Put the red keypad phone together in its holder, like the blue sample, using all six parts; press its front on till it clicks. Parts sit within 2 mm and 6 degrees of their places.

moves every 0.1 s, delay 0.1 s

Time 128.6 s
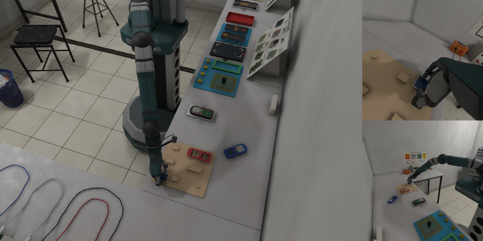C553 R486767374530595491476499403021t517521607i517571608m506544570e463671481

R509471513500498500500t500501500
R517476526500497500500
R525484537501495500500
R530492543501494500500
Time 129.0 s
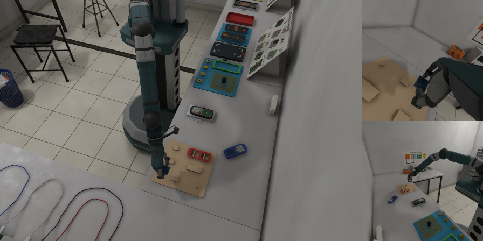C553 R489756379530595491478498402021t517521607i517571608m506544568e464657484

R532497545501493500500
R532498546501493500500
R532498546501493500500t500502499i501496499
R532499546500493500500
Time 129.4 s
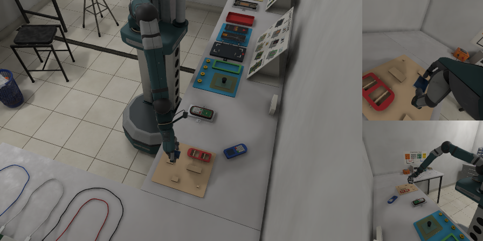C553 R501754397530595494487498401021t517521607i517571608m506543568e470643490

R533499546500492500500m500501499
R533499546501492500500
R533498545501492500500
R533498546501492500500
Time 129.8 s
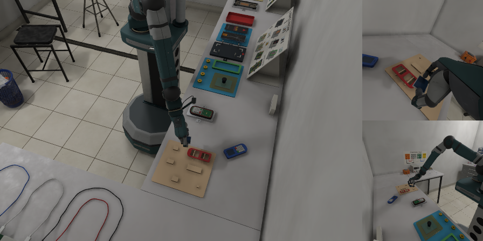C553 R513753416531595497497498400022t517521607i517571608m506544567e476635497

R533498546501491500500
R533499546501491500500
R533498545500491500500
R533498546500490500500
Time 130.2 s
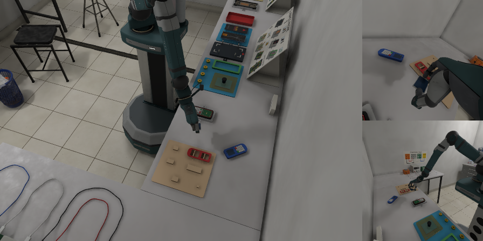C553 R526752434530595501509498400022t517521607i517571608m506544567e482629504

R533498546500490500500
R533499546501490500500
R533499546501490500500
R533498547501489500500
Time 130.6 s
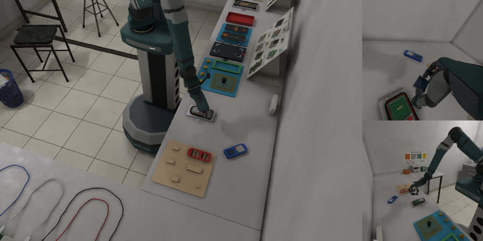C553 R538751453530595505523498403022t517521607i517571608m506544567e488625511

R533497547500489500500
R533498547500489500500
R532499546500489500500
R533498547501489500500
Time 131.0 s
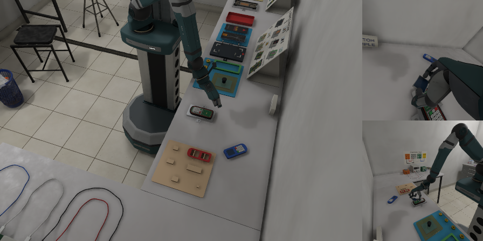C553 R550751471528595510538498407022t517521607i517571608m506544567e495623519

R532498547501489500500
R532498546500489499500
R528498541500490499500
R523499534500491500500
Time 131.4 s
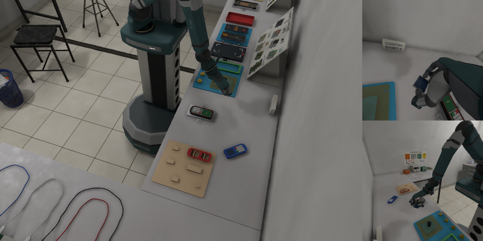C553 R563750490527595515552499415022t517521607i517571608m506544567e501622527

R516499523500494500500
R508500512
hold
hold
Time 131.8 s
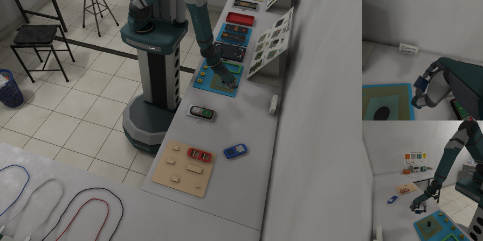C553 R569750499525595517559498419022t517521607i517571608m506544567e504622532

Rm500499501
B502500499
B509500498
R500499500 B520500495
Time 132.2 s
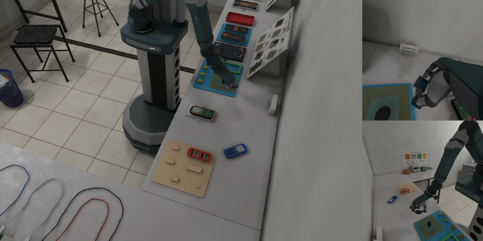C553 R569750499526595517559498419021t517521607i517571608m506544568e504622532

B532500492
B542500488
B550499486
B558499483
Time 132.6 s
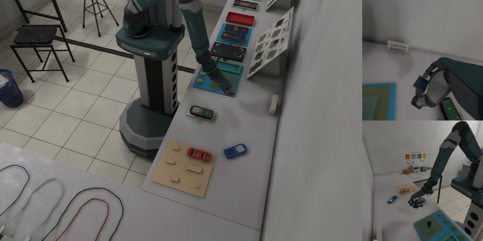C553 R562750484526595516557498418021t517521607i517571608m506544568e498622520

B564499483
B569499483
B571499481
B573499481
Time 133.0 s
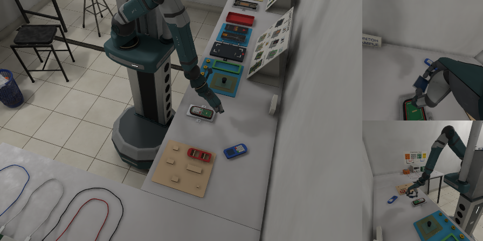C553 R546750455527595515553498415021t517521607i517571608m506544568e485622495

R499500499 B572499481
B569499481
R500500501 B564499482
B557499484
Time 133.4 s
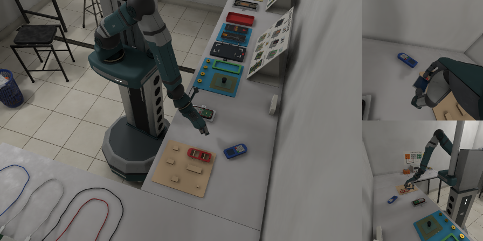C553 R527750423528595514548498412021t517521607i517571608m506544568e468622467

B550499487
B541499490
B531499493
B520500496
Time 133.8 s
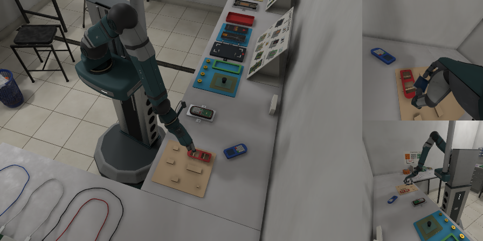C553 R513750403528595513545499411021t517521607i517571608m506544568e455622448

B510500499
B505500505
B508500516
B516500531
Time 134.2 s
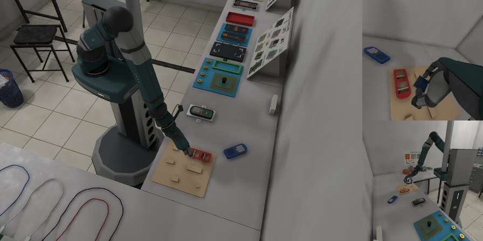C553 R511750400528595513545498411021t517521607i517571608m506544568e452622443

R500500499 B523501545
B529501557
R501500501 B533502566
R500500501 B538502573
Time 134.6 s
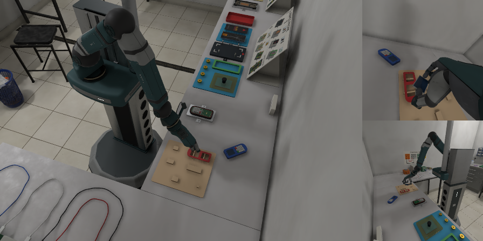C553 R519750405526595516557498418021t517521607i517571608m506544568e454622440

B541503578
R500500500500500500500 B542503580
B541503581
B540503577
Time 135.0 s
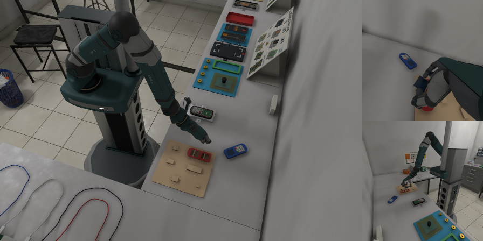C553 R530750418521595522576498434021t517521607i517571608m506544568e459622435

B538503573
B535502565
B530502555
B524501544
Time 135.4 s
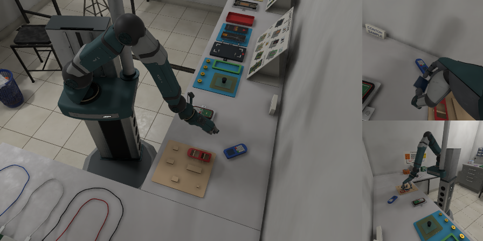C553 R536750427517595526586499448021t517521607i517571608m506544568e462622432

B516501532
R500500500 B509500518
hold
R499499499
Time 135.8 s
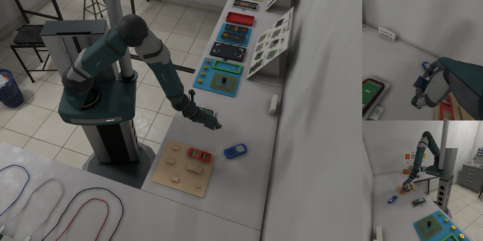C553 R538750432515595527590499456021t517521607i517571608m506544568e465622431

hold
hold
R500500500
hold
hold
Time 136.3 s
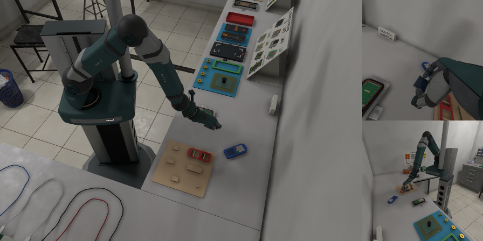C553 R538750432515595527589498455021t517521607i517571608m506544568e465622431

R498500511500498500500
R497499523500496500500
R496499535501493500500
R495499542501492500500
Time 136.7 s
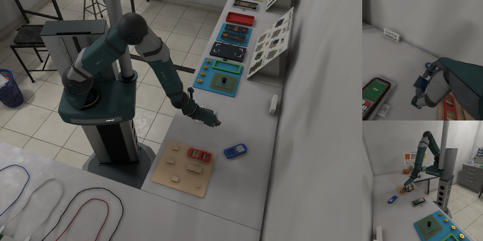C553 R537749438514595528591499459021t517521607i517571608m506544568e465621433

R495499546501491500500
R495499545501491500500
R496499539501493500500
R497500531501494500500
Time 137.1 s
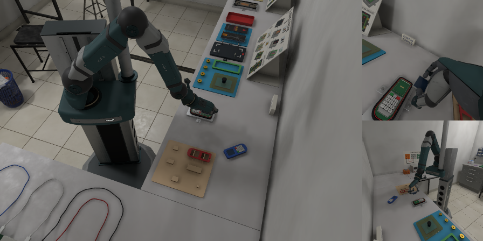C553 R535749455510595530595499470021t517521607i517571608m506544568e464621441

R498500519
hold
hold
hold
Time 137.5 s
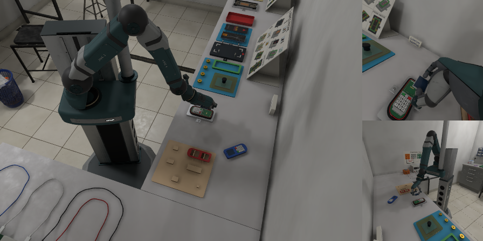C553 R534749461509595531597499474021t517521607i517571608m506544568e464621444

R505510504500499500500
R510521508500498500500
R510527508499498500500
R508524506500498500500
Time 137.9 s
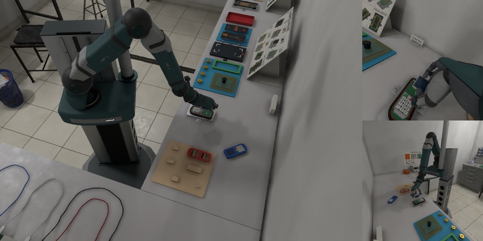C553 R536755464508595531597499476021t517521607i517571608m506544568e467625445

R504519503
R502516502
R500513500
R500509500
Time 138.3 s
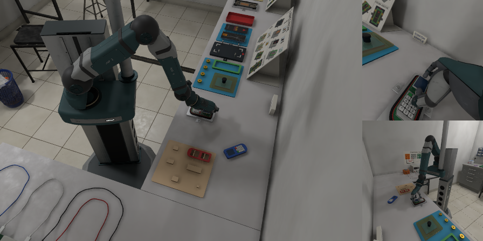C553 R538763465508595531597499477021t517521607i517571608m506544568e472632447

hold
R500501500
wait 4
R499500499500500500500
hold
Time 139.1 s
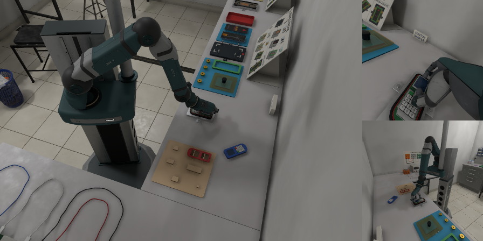C553 R538764465508595531597499477021t517521607i517571608m506544568e473634447

hold
hold
R501501500
R501502499
R501502499
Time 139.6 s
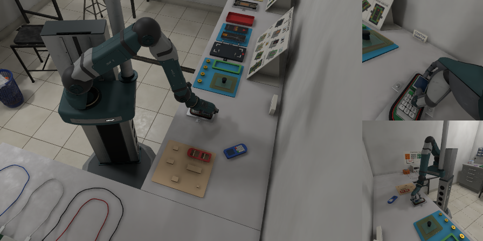C553 R538765465508595530597499477021t517521607i517571608m506544568e474634447

R500502499
R500502500
hold
hold
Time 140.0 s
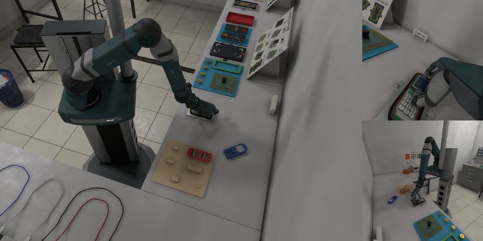C553 R538766464508595530597499477021t517521607i517571608m506544568e474635447

hold
Rt500501499i500498499
Rt501500500i500499500
Rt500498500i500502500
Rt499497500i500503500
Rt499499500m500500501
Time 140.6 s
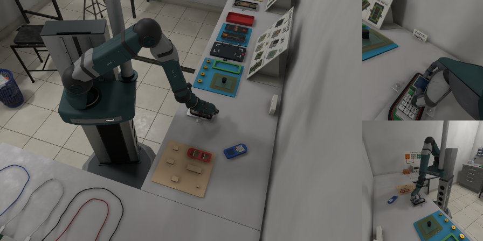C553 R538766464508595530597499477022t518520607i517571608m506544568e474635447

Rm500500502
Rm500500502
hold
hold
R500488500
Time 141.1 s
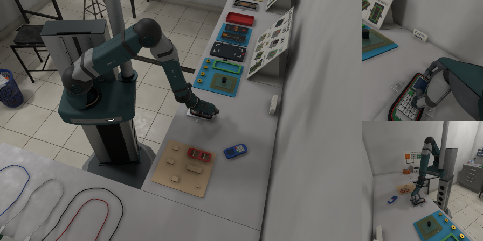C553 R538766464508595530597499476024t517519607i517574608m506543570e474635447

R500475498
R498466487501503499500m500500502
R498467474502508499500m500500503
R497478459503512499500m500500503
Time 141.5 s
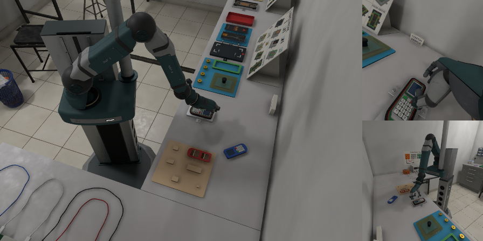C553 R538756461510595531596498473024t517519607i517574608m506543571e470628445

R497490450504514498500m500500502
R496498446504515498500
R496499445504516497500m500500501
R496499444504516497500
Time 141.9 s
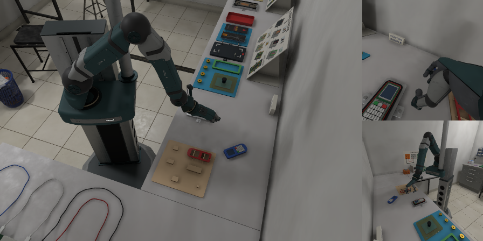C553 R537751442519592533589498455024t517519607i517574608m506543574e466623436

R496499443503516497500
R495500443503516497500
R495500443503516497500
R495499444503516496500
